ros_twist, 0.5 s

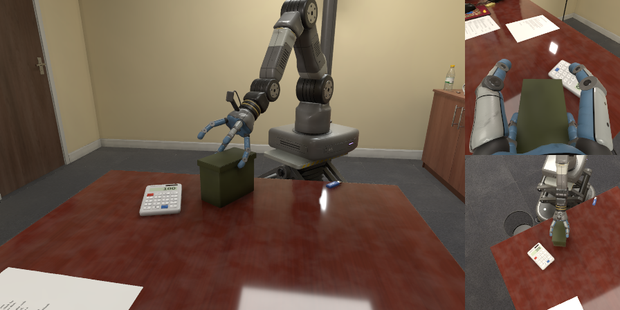R 137 -486 142, 18 -80 -58, -78 24 -57, 120, tips 0 -68 124, 60 0 126, 0 66 124, -66 0 124. Camera 789 -906 390, -78 54 -32, 58 82 -1

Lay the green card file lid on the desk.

twist: {linear: {x: 0.000, y: 0.000, z: 0.000}, angular: {x: 0.00, y: 0.00, z: 0.00}}
gripper: {position: 0.093}
thumb: {thumb_x: 0.000, thumb_y: 0.014, thumb_z: 0.004}
index: {index_x: -0.021, index_y: 0.000, index_z: 0.000}
middle: {middle_x: 0.000, middle_y: -0.022, middle_z: 0.001}
ring: {ring_x: 0.020, ring_y: 0.000, ring_z: 0.002}
